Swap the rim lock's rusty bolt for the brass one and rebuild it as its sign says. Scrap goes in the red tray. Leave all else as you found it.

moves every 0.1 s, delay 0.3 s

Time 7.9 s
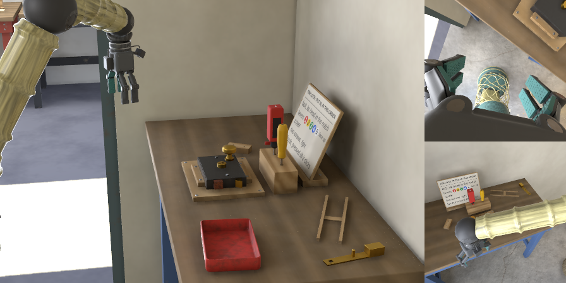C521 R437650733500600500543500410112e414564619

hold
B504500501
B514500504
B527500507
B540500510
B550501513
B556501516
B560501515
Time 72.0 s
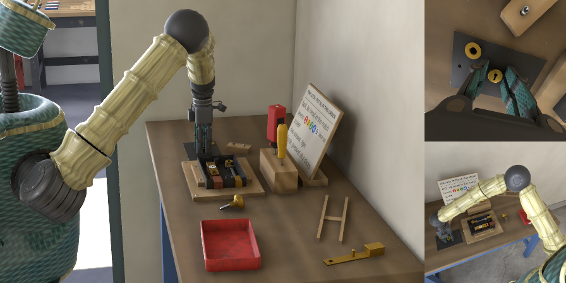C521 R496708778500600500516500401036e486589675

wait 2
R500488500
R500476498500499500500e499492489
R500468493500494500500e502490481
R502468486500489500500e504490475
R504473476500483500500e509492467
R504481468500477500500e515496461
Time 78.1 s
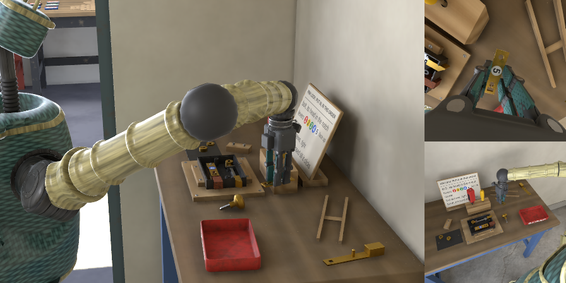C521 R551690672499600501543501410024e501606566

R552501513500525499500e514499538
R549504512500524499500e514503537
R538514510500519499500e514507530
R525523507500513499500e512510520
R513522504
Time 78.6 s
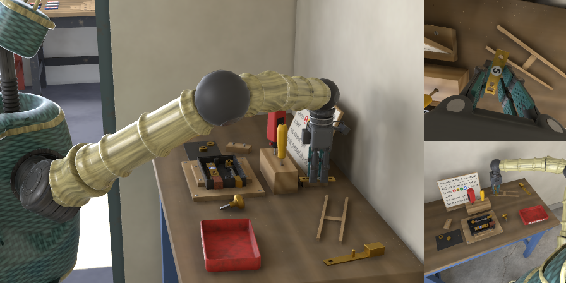C521 R580690677499600500496500400024e508604584

R504516502500502499500
R499508502
hold
hold
hold
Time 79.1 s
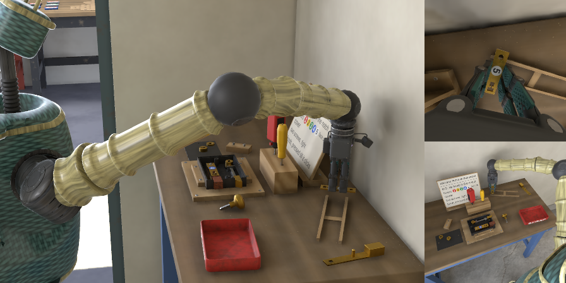C521 R592700679499600500475500403024e514609594

R499504499
R498509498
R498512498
R498511498
R499508499
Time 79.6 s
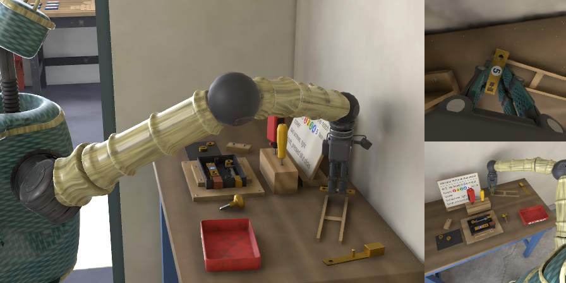C521 R592701679500600500475500403024e514609594

R499504500
R499501500
R499500500501500500507
hold
hold
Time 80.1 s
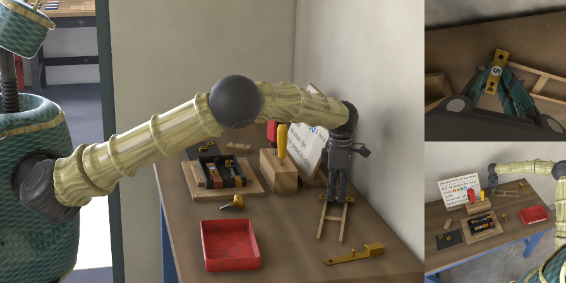C521 R591706678500600500475500403024e515610594

hold
hold
hold
R499488500e498497498
R498475500499499499500e494492496
R490466500500495499500e491488492
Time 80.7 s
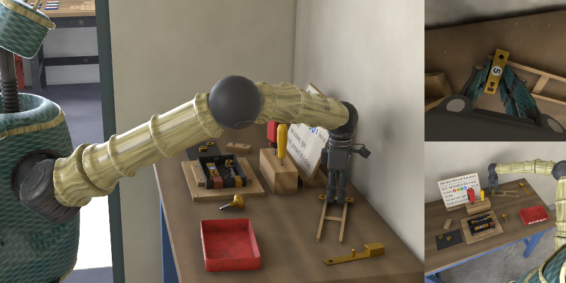C521 R591706678500600501475501403031e515610593

R480466500500490500500e488487487
R467475499500483500500e487489479
R455486498499477500500e487493474
R449494498499473500500e487497472
R448498498499472501500e489500473
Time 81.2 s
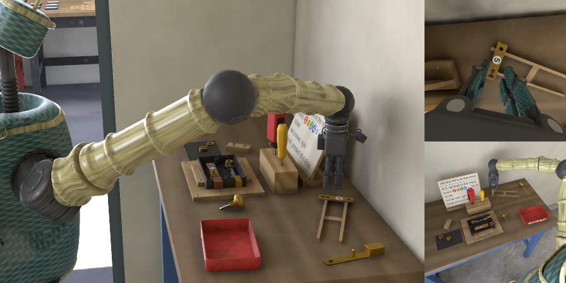C521 R587694678500600501482501402031e511606590

R449500500500473501500e491501476
R450500502500473501500e492501481
R452501507499473501500e496502488
R455500514499473501500e499501497
R458501521500472501500e502499506
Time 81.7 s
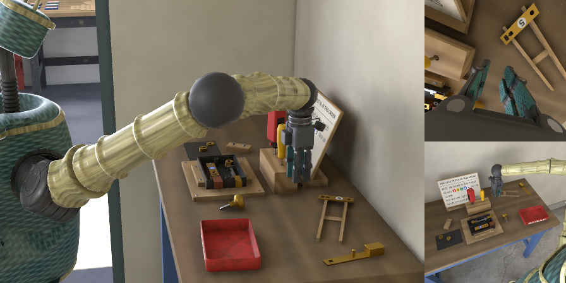C521 R561690678501600501530500405031e504604575

R460501527500472501500e504497513
R462501531500473501500e506496520
R464501533500473500500e507495525
R465501534500473500500e508496527
R464500534500473501500e508496529
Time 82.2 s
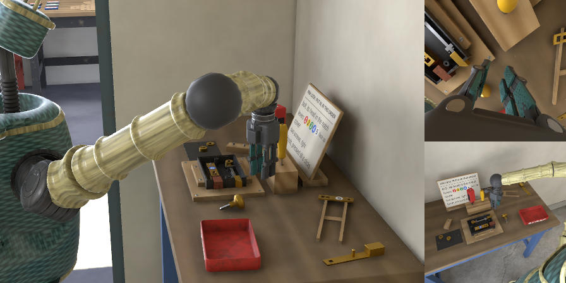C521 R537690687501600500574500433031e503603575

R464500534500473501500e507497530
R465500534500473500500e506497531
R466501532500474500500e506498531
R470501529500477501500e506498528
R480504520500484501500
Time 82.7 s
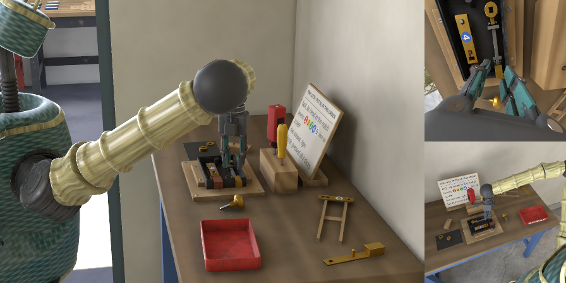C521 R518690705501600500598499478031e507600590

R489507511501491501500
R495505504
hold
R500500501500500500500
R500500501
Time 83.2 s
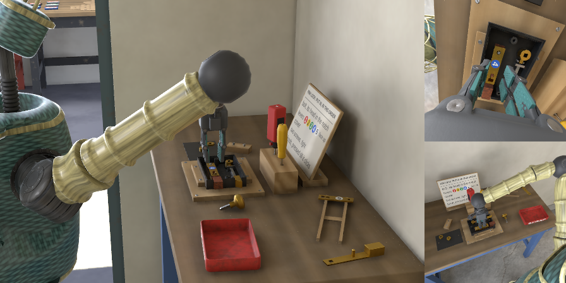C521 R504692718500600500599500514031e510599603

hold
hold
R500507500
R500515500
R500516500
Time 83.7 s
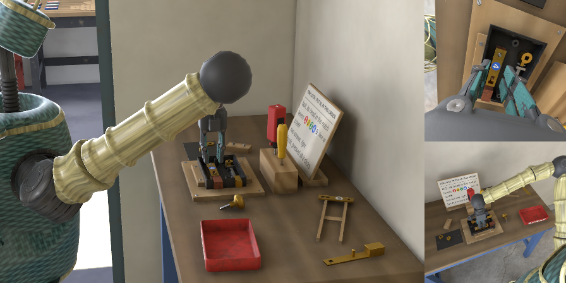C521 R504692719500600500599500515031e510599604

R500513499e505507501
R499510499
R500508500
hold
hold
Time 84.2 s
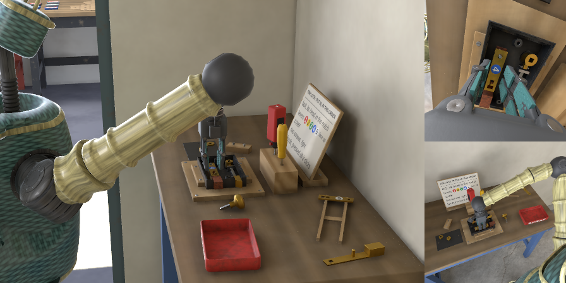C521 R504698718500600500599500515031e511601605

R499499500500500500491
hold
R500500500
hold
hold
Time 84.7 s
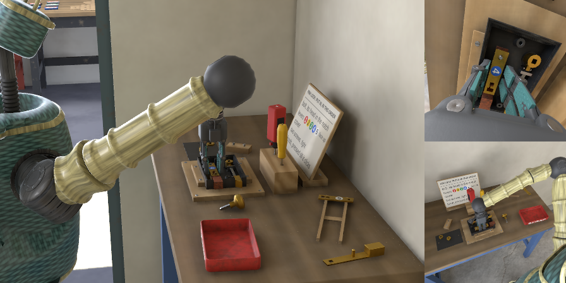C521 R504700718500600500599500515031e512602606

hold
R500490500
R500479499
R505475493500505500500
R512478485500511500500e493496479
R521486475500518500500e494500470
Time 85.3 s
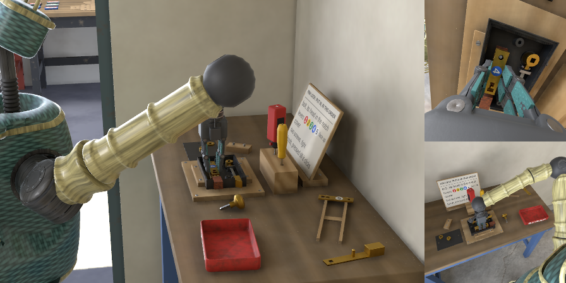C521 R504698718500600500599500515024e511602605

R527495467500523500500e493503465
R530499464500525500500e492504463
R530500463500526499500e492505464
R530499463500527499500e492505466
R530499463500527500500e491506468
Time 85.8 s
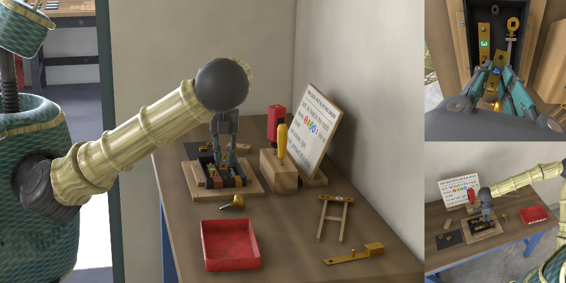C521 R514690705500600500599501485024e507600592

R530500464499526500500e491506470
R531500465499526500500e492507473
R533499469499526500500e493505478
R536499473500526500500e495504485
R539499479499526499500e497502493
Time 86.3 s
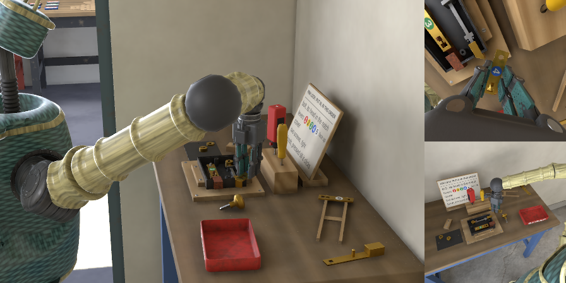C521 R531690685500600501579501439024e503604573

R542499484499526499500e500500501
R546499490499526500500e504498509
R548499493500526500500e506497515
R549500495500526499500e507497518
R549500496500526499500e509498520
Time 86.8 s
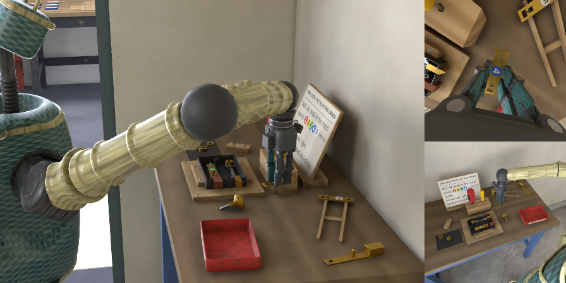C521 R552690672499600501540501408024e501606565

R549502496499526499500e511499523
R547505496499525499500e511501523
R536516497500519499500
R524525499500513499500
R512523500500507499500
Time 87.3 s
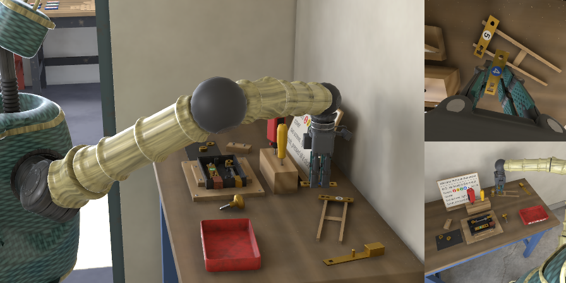C521 R579691668499600500491500400024e506606575

R504516502
R499508501
hold
hold
hold
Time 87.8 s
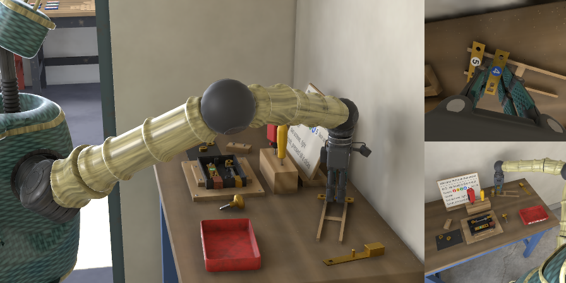C521 R588701667500600500474500403024e510609582

hold
hold
R499499502
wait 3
R500505499e502505498
R500511499e504507498
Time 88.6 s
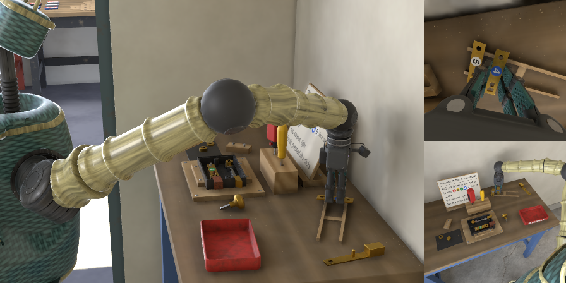C521 R588702667500600500474500403024e510609582

R501512500
R500508500
R499503500
R499500500500500500507
hold
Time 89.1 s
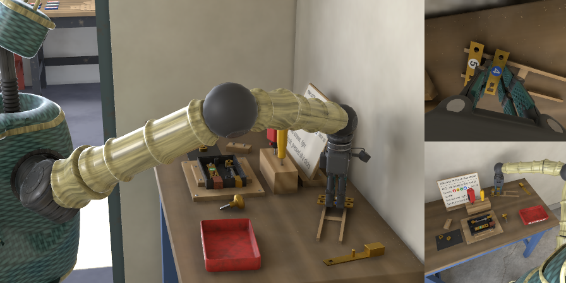C521 R589705667500600500474500403024e512611582

hold
hold
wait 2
R499488501
R497475501500499500500
R490466503500494500500e491490494
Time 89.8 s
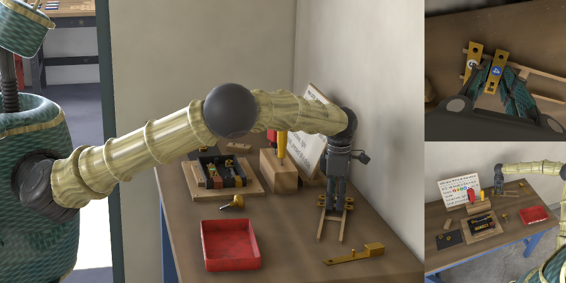C521 R588706667500600500474500403031e512611582

R481466505500489500500e490490490
R468476508500482500500e489491487
R457486512499476500500e490494486
R453494513499474500500
R453498513500473500500
